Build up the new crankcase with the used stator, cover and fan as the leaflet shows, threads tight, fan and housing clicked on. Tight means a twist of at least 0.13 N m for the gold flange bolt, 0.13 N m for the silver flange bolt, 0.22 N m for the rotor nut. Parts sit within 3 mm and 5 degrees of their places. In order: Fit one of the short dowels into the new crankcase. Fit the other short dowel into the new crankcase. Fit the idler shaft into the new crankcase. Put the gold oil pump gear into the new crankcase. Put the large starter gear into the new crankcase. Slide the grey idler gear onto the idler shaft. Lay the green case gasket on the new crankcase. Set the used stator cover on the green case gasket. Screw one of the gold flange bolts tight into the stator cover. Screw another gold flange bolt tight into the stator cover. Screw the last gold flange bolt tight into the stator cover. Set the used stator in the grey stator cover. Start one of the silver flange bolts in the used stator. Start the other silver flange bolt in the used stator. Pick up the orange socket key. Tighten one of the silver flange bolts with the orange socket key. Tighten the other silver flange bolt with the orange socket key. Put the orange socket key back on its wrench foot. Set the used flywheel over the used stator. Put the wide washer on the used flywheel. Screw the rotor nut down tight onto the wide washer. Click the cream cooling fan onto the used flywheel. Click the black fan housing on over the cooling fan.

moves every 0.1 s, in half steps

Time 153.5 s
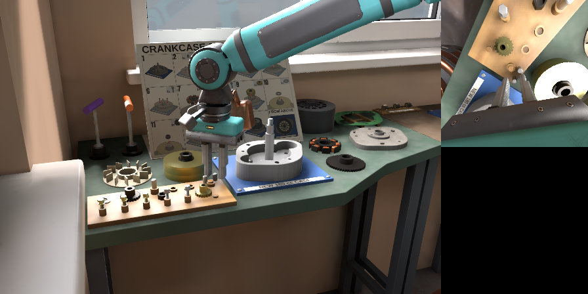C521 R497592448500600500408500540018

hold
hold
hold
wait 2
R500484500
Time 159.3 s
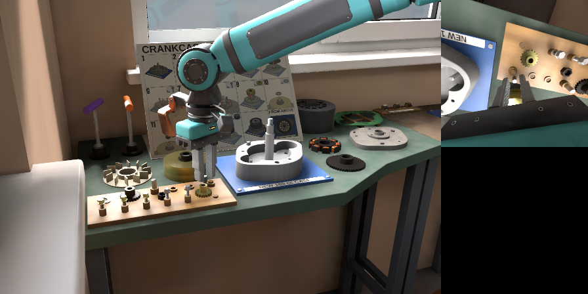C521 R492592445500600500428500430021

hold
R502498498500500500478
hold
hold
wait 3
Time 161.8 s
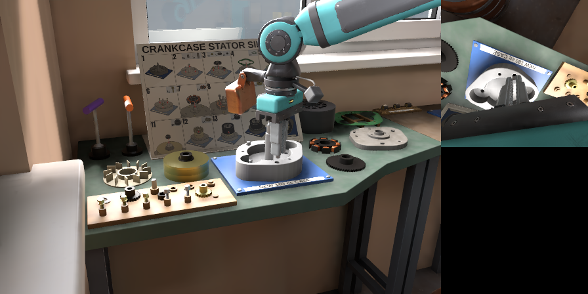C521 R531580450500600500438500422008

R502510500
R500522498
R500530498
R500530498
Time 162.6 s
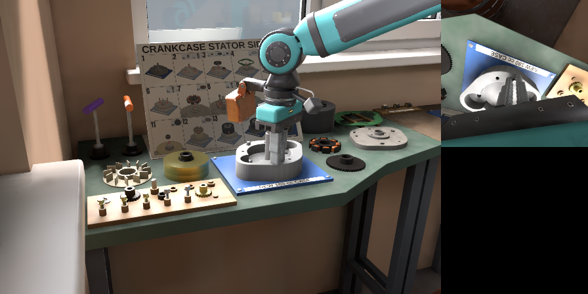C521 R531585450500600500438500422008

R502512500
R502500500
R502496500
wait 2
R502496500500500500510
hold
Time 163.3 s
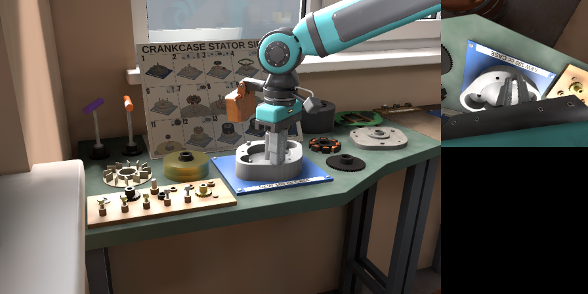C521 R531585450500600500438500422018

hold
R502498498
R502496498
R502484498
R498470498
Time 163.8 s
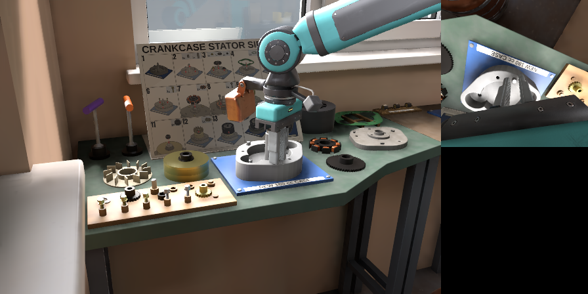C521 R531584450500600500438500422018

R479462493500502500500
R451462487500504500504
R413472477500506500500
R382480468500506500500
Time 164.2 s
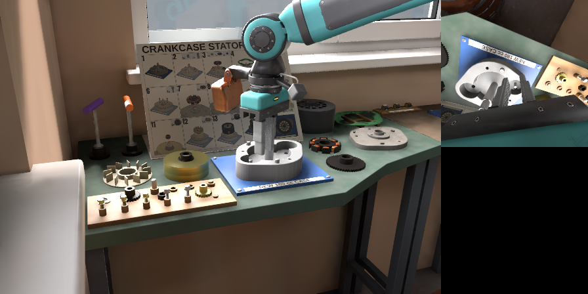C521 R520578447500600500436500423022

R362492461500506500500
R354498460500508502500
R356502462500508502500
R356502462498508502500
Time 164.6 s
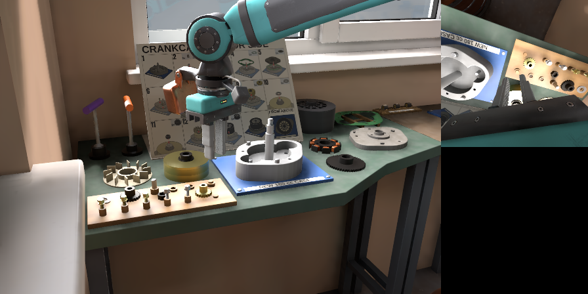C521 R494578440501600500432501426022

R356506462498508500500
R361510463500508502500
R385518468500508502500
R417522477500506502500
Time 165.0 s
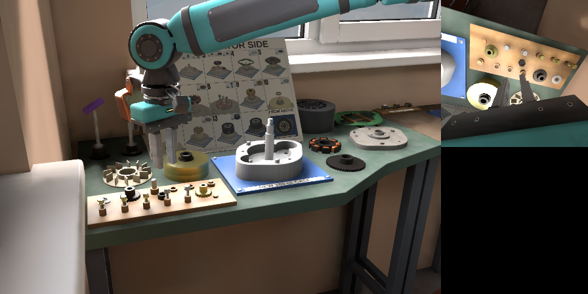C521 R471580434501600500429501430022

R455516487
R481508495
hold
hold
hold
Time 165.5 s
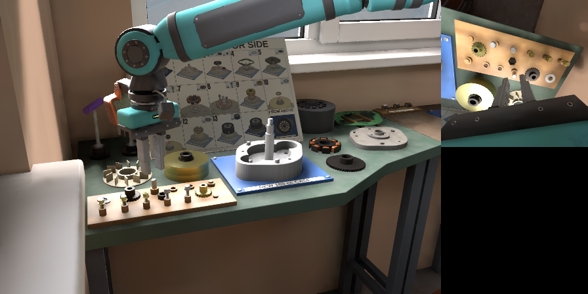C521 R467582433500600500428500430022

hold
hold
hold
R502498502
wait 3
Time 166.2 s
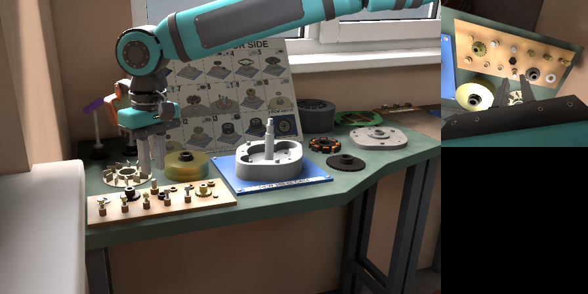C521 R467582434500600500428500430022

R502514500
R502528500
R502536500
R502530500
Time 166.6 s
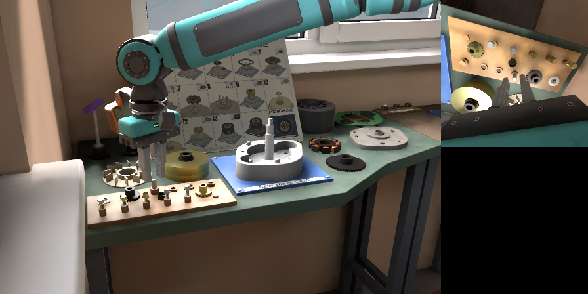C521 R467587434500600500428500430022

hold
R502506500
hold
R502498498500500500478
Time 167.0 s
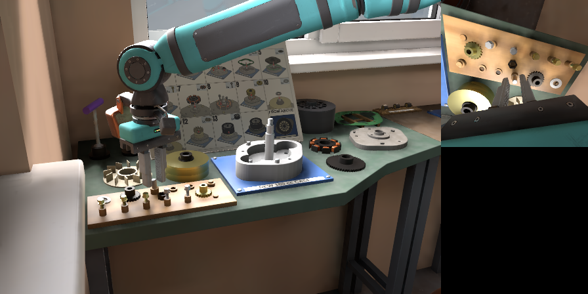C521 R467589434500600500428500430022

hold
hold
hold
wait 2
R502476500
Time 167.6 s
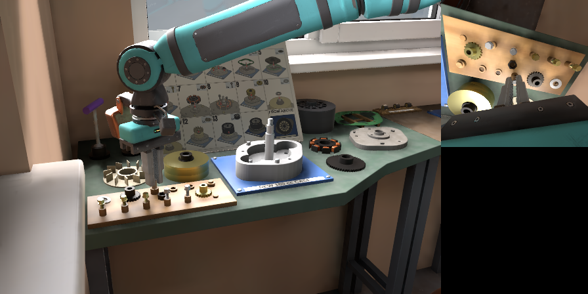C521 R467589433500600500428500430009

R502456502
R509434503500506500500
R517426505500514500500
R542424511500522500500
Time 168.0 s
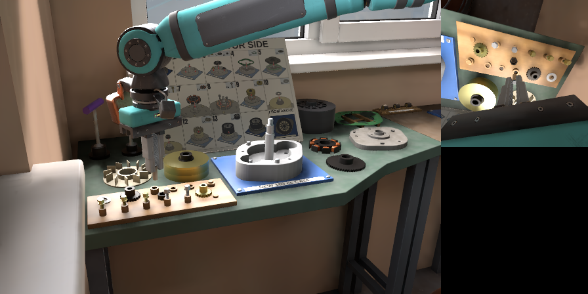C521 R468580434500600500426500433009

R572428519500528500500
R604446530500532500500
R625462537500534500500
R638482541500536500500
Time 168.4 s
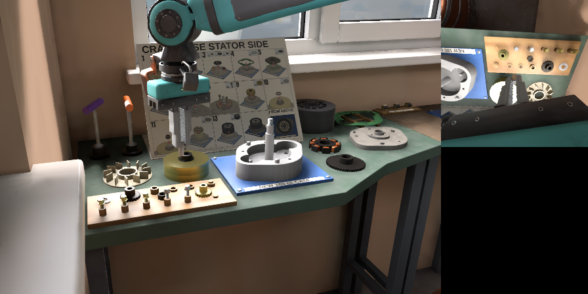C521 R484570439500600500415500448009

R642490540500538500500
R642496542502538498500
R642498542502538498500
R641500546502538498500
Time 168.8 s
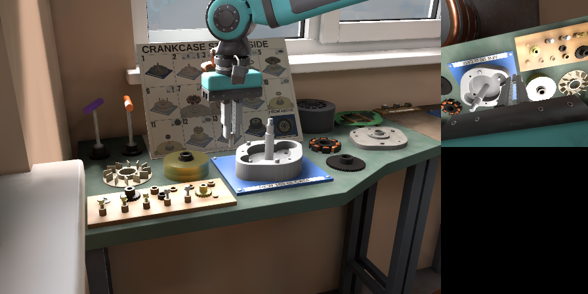C521 R509569446500600500405500470009

R638502553500538500500
R628504565500538500500
R614510577500536498500
R586516594502534498500
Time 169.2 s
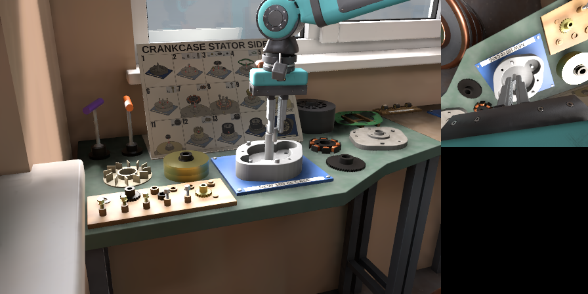C521 R532570457499600499400499493009

R557524604502532498500
R532534596502530498500
R518540576502524500500
R509530543502514500500
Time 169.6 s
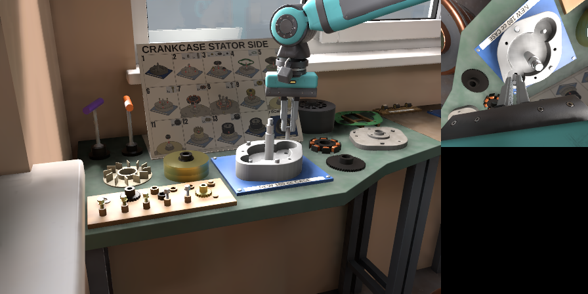C521 R540576474500600499401500512009

R503514520502506500500
hold
hold
hold
hold
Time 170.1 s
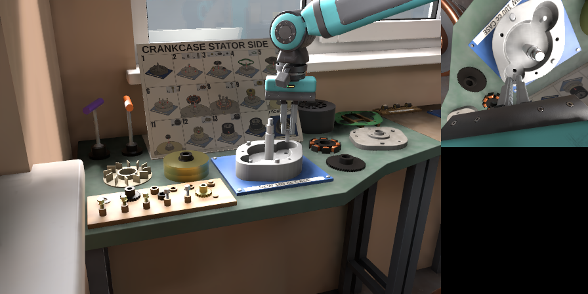C521 R540578476500600500401500514009

hold
hold
R501496496
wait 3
R502516500
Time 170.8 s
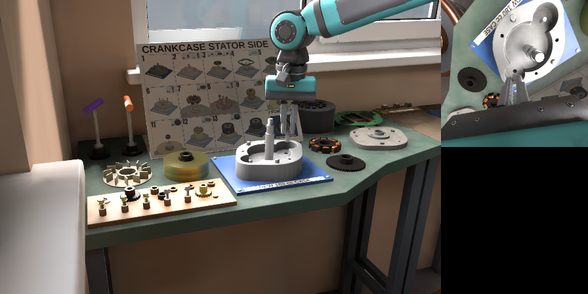C521 R540578476500600500401500514009

R502534500
R502544500
R500540498
R502532498
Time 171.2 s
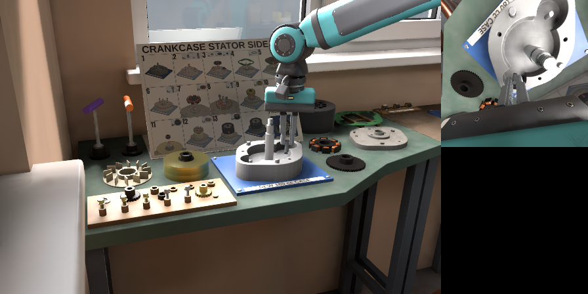C521 R540585476500600500401500514009

R502524498
R502514498
hold
hold
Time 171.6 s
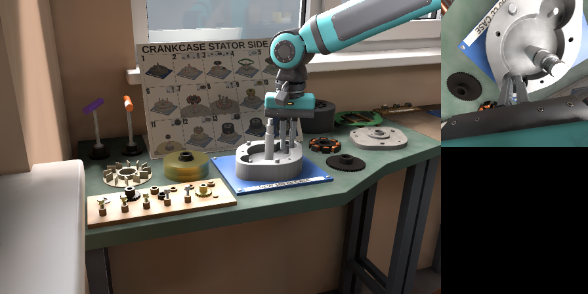C521 R540588476500600500401500514008

R502502498500500500510
R502502498500500500507
hold
hold
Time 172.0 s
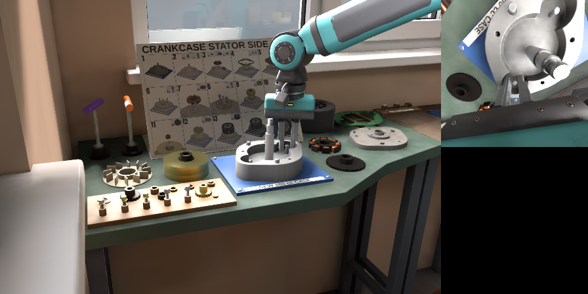C521 R540588476500600500401500514015

R500494500
R500482500
R501468496
R505456479
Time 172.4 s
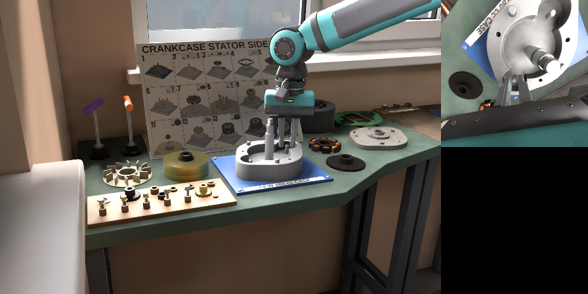C521 R540585476500600500401500514015

R507454456500500500512
R511464417
R514476386
R510486371
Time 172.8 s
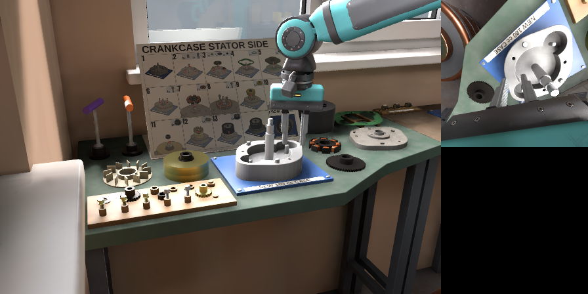C521 R542579461500600500401500514027

R498492375
R474498387
R448500401
R414500420
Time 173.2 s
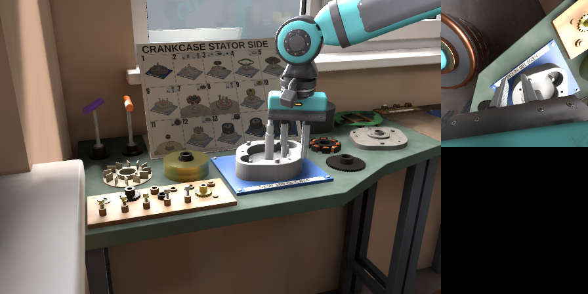C521 R536579441500600501401500514027

R385500439
R364500459
R356502472
R357504480498502502500
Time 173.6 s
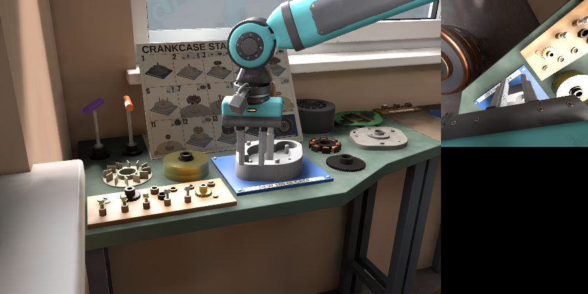C521 R512579434501600500401501514027

R362508486
R385516488
R416522491
R455516495
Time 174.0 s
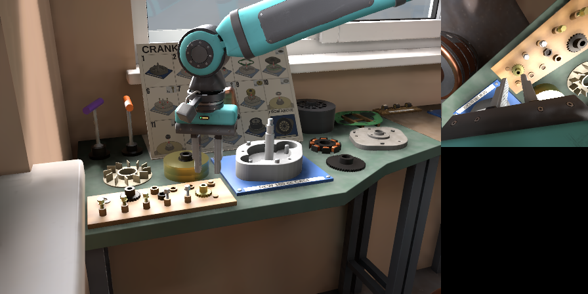C521 R493583432500600500401500515027

R481506497
hold
hold
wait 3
R502498502
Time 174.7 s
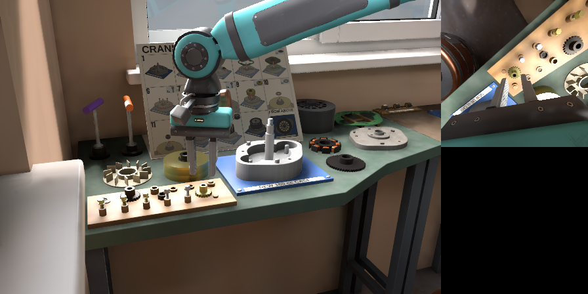C521 R491583432500600500401500515027

hold
hold
hold
R502518500
R502536500
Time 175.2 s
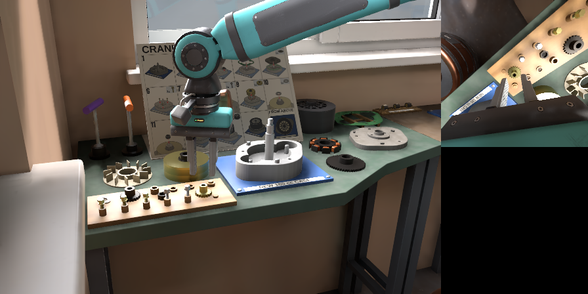C521 R491584432500600500401500515027

R502544500
R502536500
R502520500
hold
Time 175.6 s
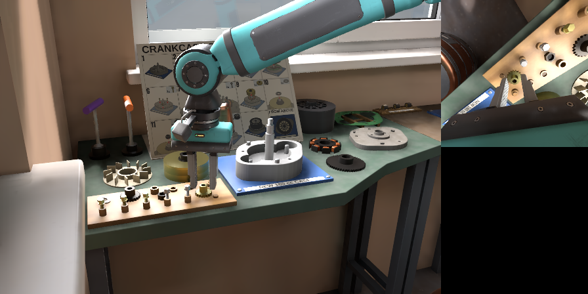C521 R491591432500600500401500515027

R502500500
R502498500500500500472
hold
hold
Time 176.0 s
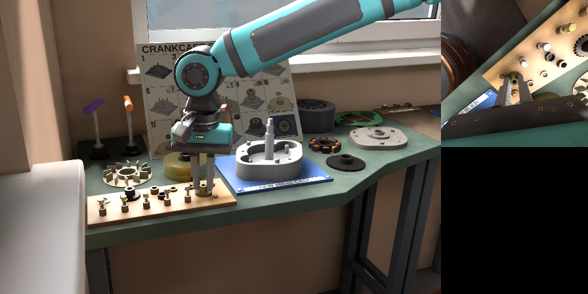C521 R491591432500600500401500515015

hold
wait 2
R502484500
R504468501
R514452510
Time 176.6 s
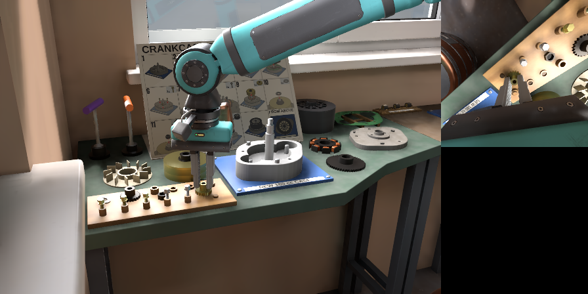C521 R492589432500600500401500515015

R528446526
R557450552
R583454574
R599462588
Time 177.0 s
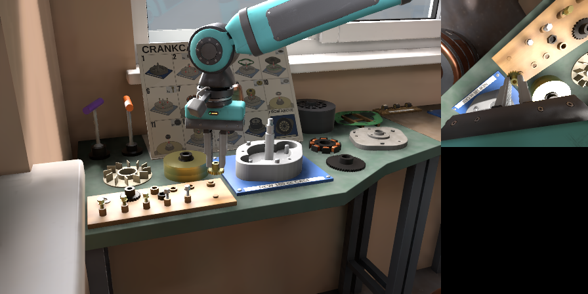C521 R500581440500600499401500515015

R601472589
R583492574
R561508555
R533510531
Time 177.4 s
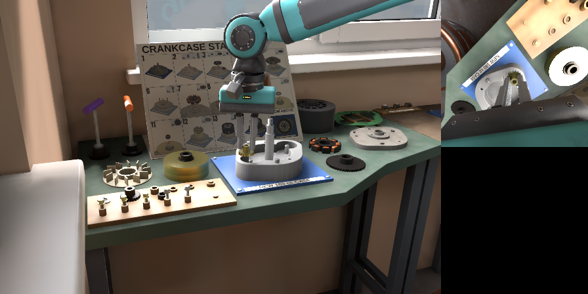C521 R515578454499600499401499515015

hold
hold
hold
hold
hold
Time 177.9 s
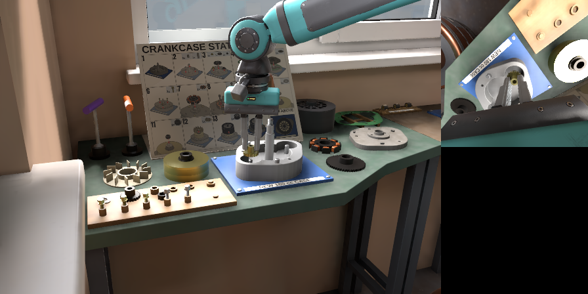C521 R517579455500600500401500515015

R502510498
R502522498
R502532498
R502532498
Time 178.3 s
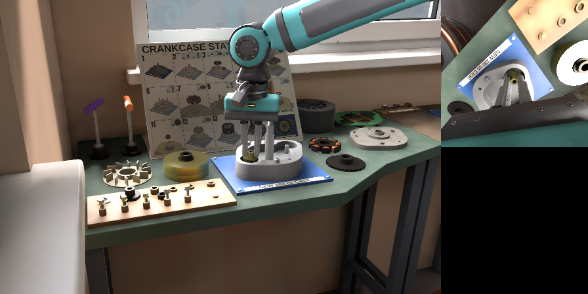C521 R517584455500600500401500515015

R502528500
R502522500
R502512500
hold
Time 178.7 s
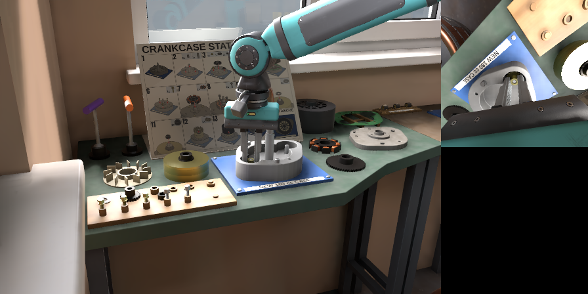C521 R517587455500600500401500515015

hold
R502500498500500500510
R502500498500500500505
R502498500
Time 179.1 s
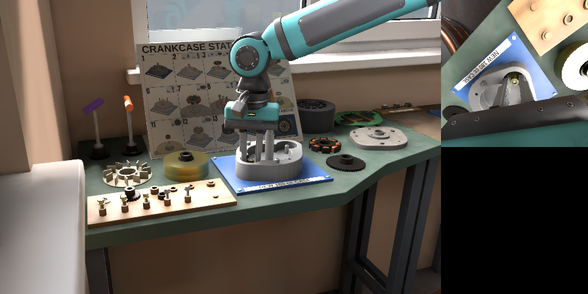C521 R517588455500600500401500515020

R502486500
R504470497
R512456486
R524452472500498500528
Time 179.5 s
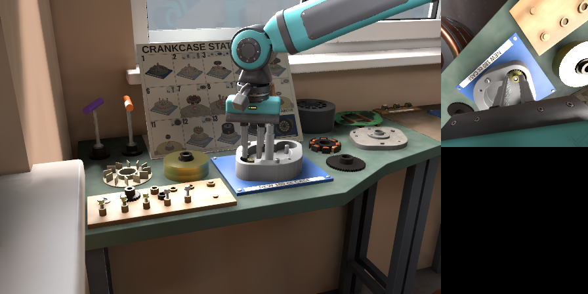C521 R518583454500600500401500515020

R547462454
R568478447
R592492465
R609496497
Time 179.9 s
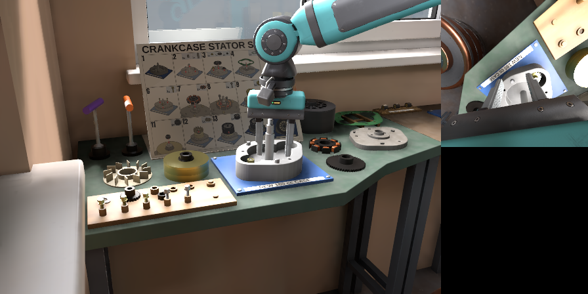C521 R531579447500600500401500514048

R621498535500498500500
R627498561
R628500577
R625500583500498500500
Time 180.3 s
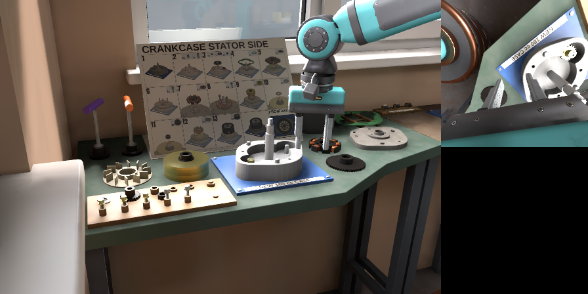C521 R553580457499600499401499513048

R623504586
R618508582502498498500
R598516569502498498500
R573522553
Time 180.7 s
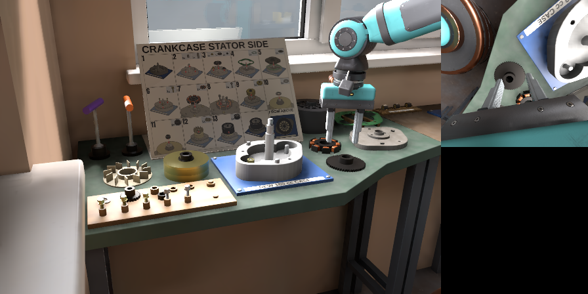C521 R572582471499600499401499512048

R541516530
R520506513
R507500503
hold
hold
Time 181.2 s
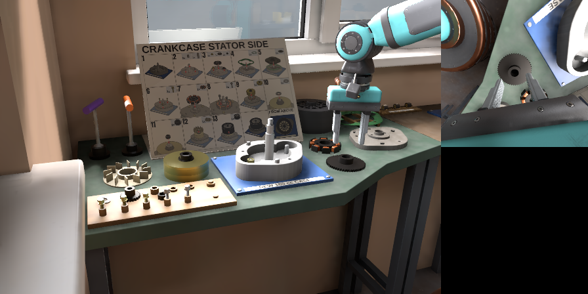C521 R576583474500600499401500512048

R500520498
R500540498
R500552498
R502544498
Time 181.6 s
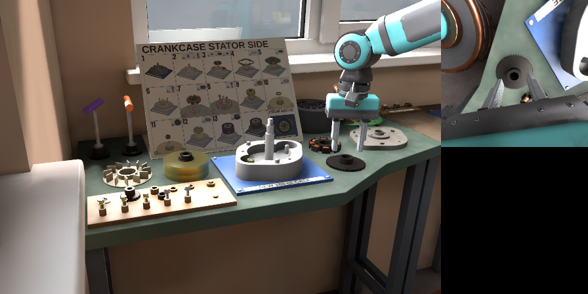C521 R576589474500600500401500512048

R502528498
hold
hold
hold
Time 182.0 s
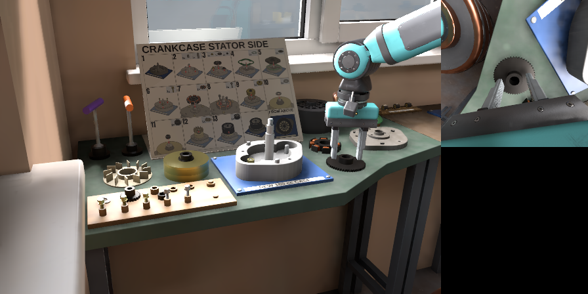C521 R576593474500600500401500512048

R502498500500500500460
R502498500500500500460
R502498500500500500460
R502498498500500500490
R502498498500500500490
R502498498500500500490
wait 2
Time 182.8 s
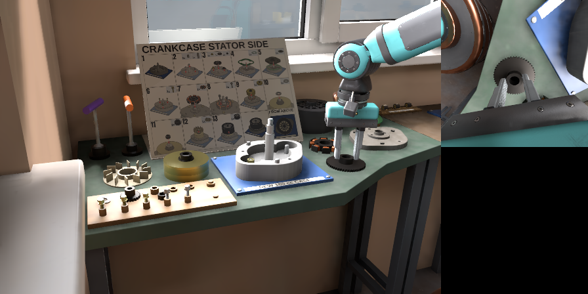C521 R576593474500600499401500512033

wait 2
R500482500
R495464497
R475438482500498500500
R450420463
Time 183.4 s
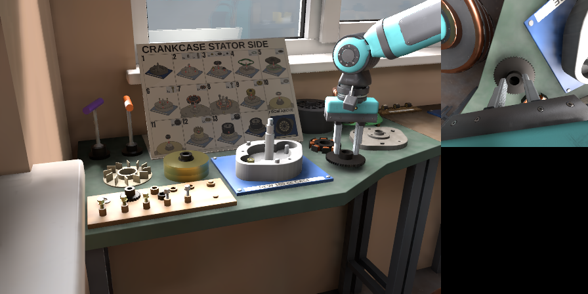C521 R574588473500600499401500512033

R420410446500496502500
R402408435500496502500
R392410430
R388412431500496500500
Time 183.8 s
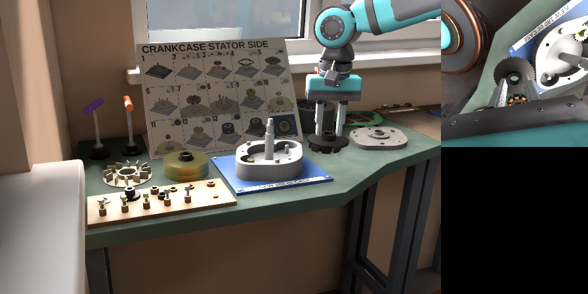C521 R558573463500600500400500510033

R386416445
R387422465498496500500
R397436502
R413454536498498502500
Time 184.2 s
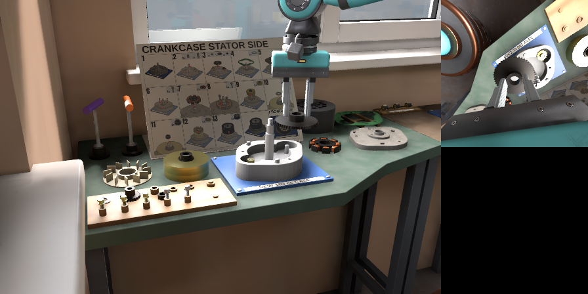C521 R538559456501600500400501507033

R436482555498498502500
R456504554
R475510534
R490504516
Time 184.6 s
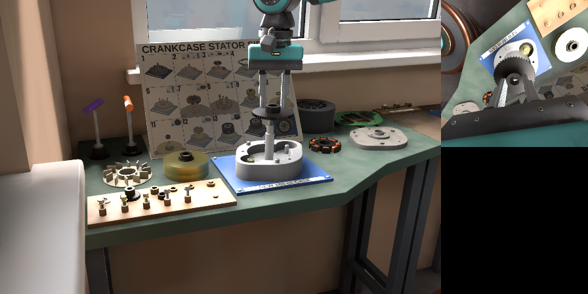C521 R529559465500600499400500506033

hold
hold
hold
hold
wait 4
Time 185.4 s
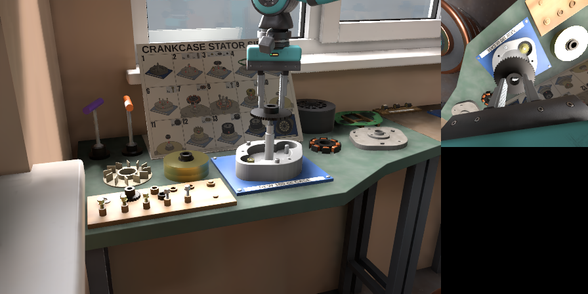C521 R528559465500600499400500506033

R502512498
R502528498
R502544500
R502548500
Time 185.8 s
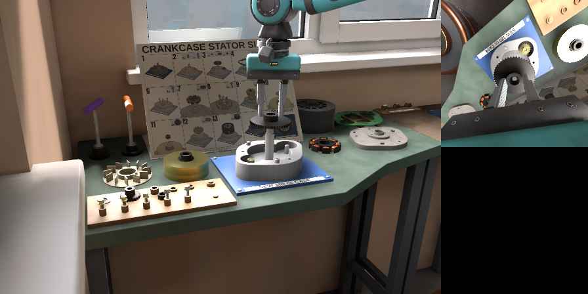C521 R528565465500600499400500506033

R502542500
R502532498
R502516498
hold
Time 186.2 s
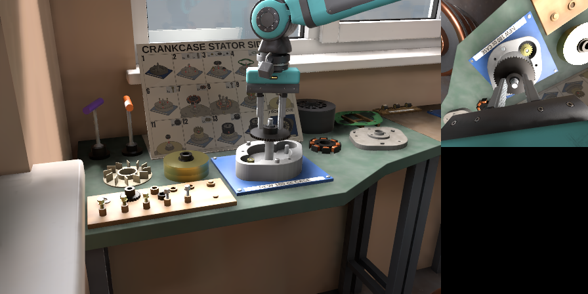C521 R528571465500600499400500506033

hold
hold
R502518498
R502540498
R500562498
